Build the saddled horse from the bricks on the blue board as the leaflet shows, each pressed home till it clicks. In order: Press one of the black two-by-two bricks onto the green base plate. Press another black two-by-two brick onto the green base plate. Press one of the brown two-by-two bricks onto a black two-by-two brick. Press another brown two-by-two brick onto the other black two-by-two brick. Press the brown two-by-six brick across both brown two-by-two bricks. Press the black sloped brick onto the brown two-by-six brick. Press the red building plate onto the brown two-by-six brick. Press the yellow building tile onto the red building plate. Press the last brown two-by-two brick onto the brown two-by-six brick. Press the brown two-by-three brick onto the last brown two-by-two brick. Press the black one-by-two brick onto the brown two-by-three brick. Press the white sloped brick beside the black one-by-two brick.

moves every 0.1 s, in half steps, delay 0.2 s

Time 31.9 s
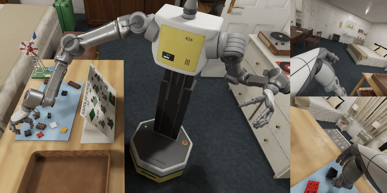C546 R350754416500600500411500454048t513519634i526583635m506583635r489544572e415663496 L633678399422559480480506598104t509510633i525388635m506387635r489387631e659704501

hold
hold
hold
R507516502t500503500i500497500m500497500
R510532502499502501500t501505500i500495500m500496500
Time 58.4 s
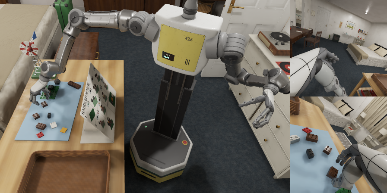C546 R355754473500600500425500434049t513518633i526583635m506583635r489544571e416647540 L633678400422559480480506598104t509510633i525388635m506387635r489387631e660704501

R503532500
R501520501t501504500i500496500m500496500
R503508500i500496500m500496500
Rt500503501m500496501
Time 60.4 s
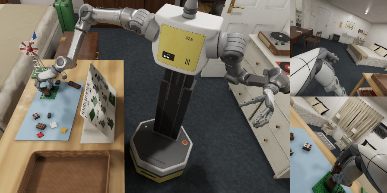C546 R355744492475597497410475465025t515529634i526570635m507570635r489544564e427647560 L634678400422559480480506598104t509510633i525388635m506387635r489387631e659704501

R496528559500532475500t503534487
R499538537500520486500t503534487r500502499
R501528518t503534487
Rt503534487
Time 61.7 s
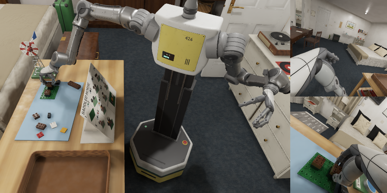C546 R354752511499600499400499499025t515529634i526570635m507570635r489547560e425641558 L633678400422559480480506598104t509510633i525388635m506387635r489387631e659704501

R501506499t503534487
R501506499t503534487
R503508500t503534487
R503512500t503534487
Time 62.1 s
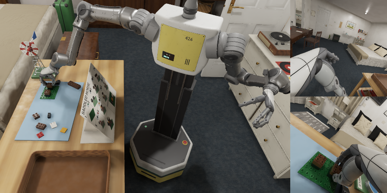C546 R354754511499600499400499497025t515529634i526570635m507570635r489547560e425643558 L633678400422559480480506598104t509510633i525388635m506387635r489387631e659704501

R501518499t503534487
R501522499t503534487e499516493
R503520500t504534487e499510493
Rt504534487e501514499
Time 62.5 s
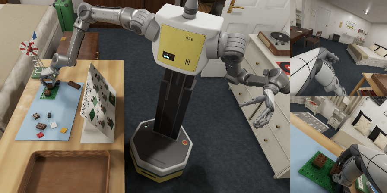C546 R354755511498600499400498497025t515528634i526570635m507570635r489547560e425645558 L634678400422559480480506598104t509510633i525388635m506387635r489387631e659704501

R503512500t504534487
R503504500t504534487
Rt504534487
Rt504534487
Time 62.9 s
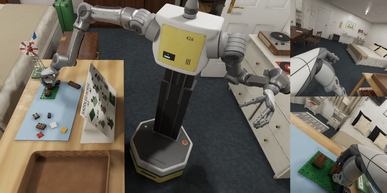C546 R354755511498600499400498497025t515529634i526570635m507570635r489547560e425645557 L634678400422559480480506598104t509510633i525388635m506387635r489387631e659704501

Rt504534487
Rt504534487
Rt503526492i498487496m499487495
R503504500t501509498i499496499m500495499
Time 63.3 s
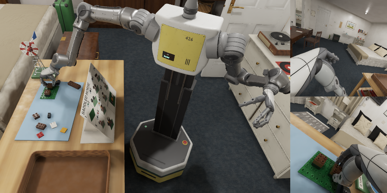C546 R354755511499600499400499497026t515528634i526570635m507570635r489547560e425644557 L634678400422559480480506598104t509510633i525388635m506387635r489387631e659704501

R503502500t500499500i500501500m501500500
Rm500501500
R503500500i500501500
Rt500500499m499500500
R503492500t500498500i500502500m500502500
R510470502501494501500t499494500i500507500m500507500r500498503
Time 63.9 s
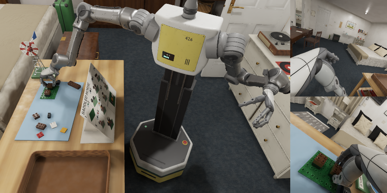C546 R354755511499600499400499497030t515526634i526573636m507572636r489547560e425644557 L633678400422559480480506598104t509510633i525388635m506387635r489387631e659704501

R521452505501486504500t499492500i500509500m500510499r500497507
R547462511503468511500t499494500i500508500m500508500r500497507
R566480516504452518500i500504500m500504500r500499506
R577492522505444517500r500500504
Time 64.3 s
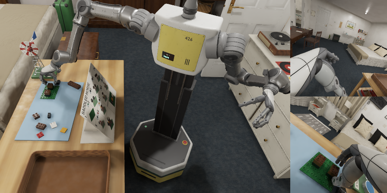C546 R357749511496600500401496489045t514520634i526580636m507581635r489544565e425638560 L633678400422559480480506598104t509510633i525388635m506387635r489387631e659704501

R579500524505442511500r500500503
R576504524507440499500
R573506524506440486500
R570510524503442480500t500501500
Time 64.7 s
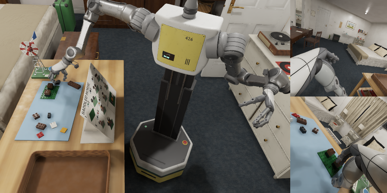C546 R373747516485599501415488449049t513518634i526583636m507583635r489544571e437639575 L634678400422559480480506598104t509510633i525388635m506387635r489387631e659704501

R568514524502444482500
R556524518500454486500
R541534510499468490500
R521524505499484496500
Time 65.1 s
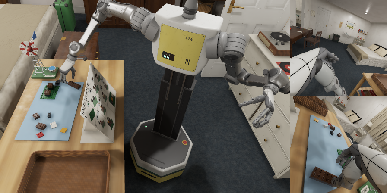C546 R388750521497600501443499418048t513519634i526583636m507583635r489544571e450645586 L634678400422559480480506598104t509510633i525388635m506387635r489387631e659704501

hold
hold
hold
R501518496t500503500i500496500m500496500
R501536496t501504500i500494500m500495500
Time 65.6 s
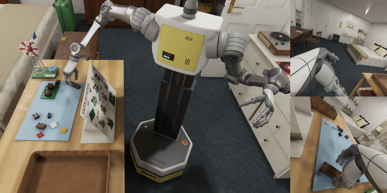C546 R392754522500600500452500412048t513519634i526583636m507583635r489544571e455652587 L633678400422559480480506598104t509510633i525388635m506387635r489387631e659704501

R500532497t501504500m500495500
R500520497t501504500i500494500m500495500
R501510499i500494500m500495500
Rt500503501i500494500m500495500
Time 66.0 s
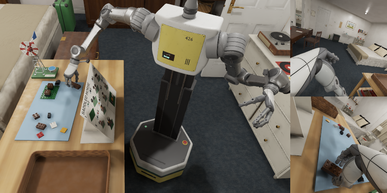C546 R392760522500600499452500412039t514522634i526578636m507578635r489544571e455657585 L634678400422559480480506598104t509510633i525388635m506387635r489387631e659704501

Rt500503501i500494500m500495500
Rt501504500i500494500m500495500
Rt500501500i500499500m500495500
Rt501515497i499493498m500495498r500500499
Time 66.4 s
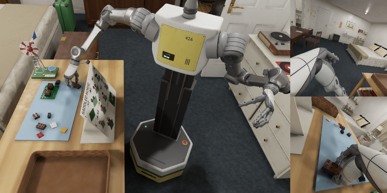C546 R392761522500600500452500412031t514525634i526571636m507573635r489544571e455659585 L634678400422559480480506598104t509510633i525388635m506387635r489387631e659704501

Rt503528492i498487496m499490495r500500497
R501494499t504538485i497482493m499485492
R499476499500502500500t504536486r500500497
R492456494501508501500t504536486i497480493m499483493r500500497
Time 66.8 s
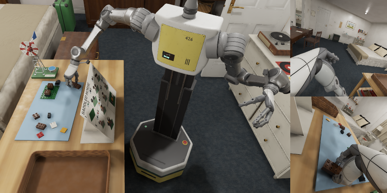C546 R392761522500600500452500412026t515527635i526569636m507570635r489544570e455659585 L634678400422559480480506598104t509510633i525388635m506387635r489387631e659704501

R472450483501524507500t504536487r500500497
R454452472498540513500t504536486r500500497
R445464467498546518500t504536486r500501497
R445476464495548521500t504536486r500501497e441456460
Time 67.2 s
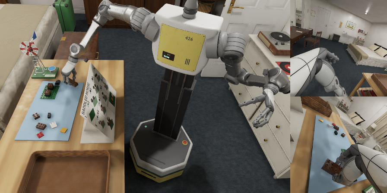C546 R387752520496600500441498419025t515528634i526569636m506570635r489544565e452650585 L634678400422559480480506598104t509510633i525388635m506387635r489387631e659704501

R443480464493550518500t504536486r500501497e441470451
R438480465491552511500t503536486r500501498e440474444
R438482468493552498500t503536486r500501499
R438482468493550487500t503536486r500502499
